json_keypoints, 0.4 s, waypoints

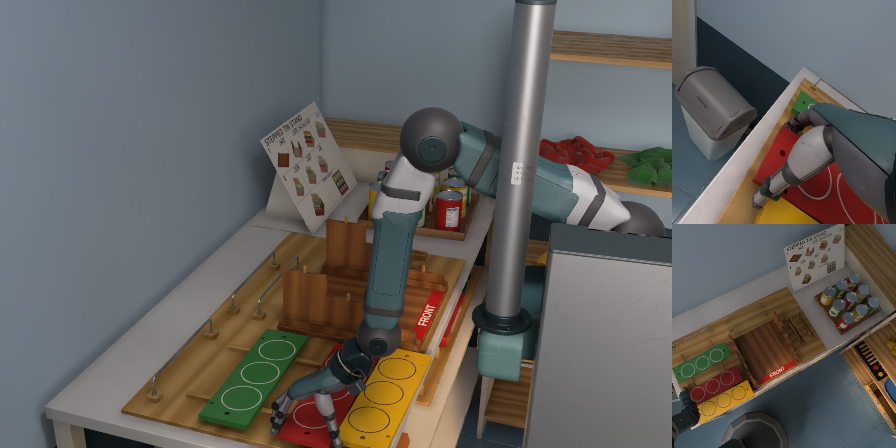R -42 491 33, -18 1 -98, 8 100 0, 96, tips 14 -12 123, 21 105 124, 4 107 125. Base. Camera -1162 151 969, 88 23 -41, 25 -97 1
{"arm": {"points": [-20.0, 489.1, 150.5, -46.3, 432.9, 32.6, -37.0, 548.5, 32.4], "thumb": [14.4, -12.3, 122.9], "index": [21.2, 105.4, 124.2], "middle": [3.8, 106.9, 125.4]}, "base": [0.0, 0.0, 0.000]}

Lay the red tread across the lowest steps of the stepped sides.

{"arm": {"points": [-20.6, 489.0, 150.4, -46.2, 439.7, 32.4, -38.1, 541.6, 32.3], "thumb": [15.3, -9.9, 124.0], "index": [21.2, 100.4, 125.8], "middle": [3.9, 97.3, 125.4]}}
